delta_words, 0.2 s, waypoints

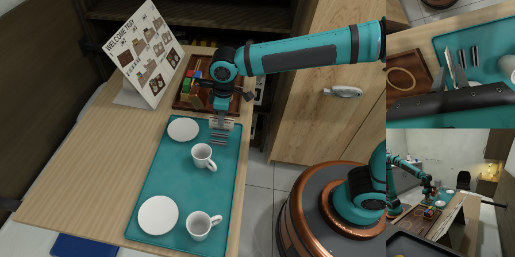R 76 666 642, 0 100 0, -22 0 -98, 24. Camera 727, -3 74 67, 100 4 0

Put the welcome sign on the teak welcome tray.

R right 1 down 2 close 24
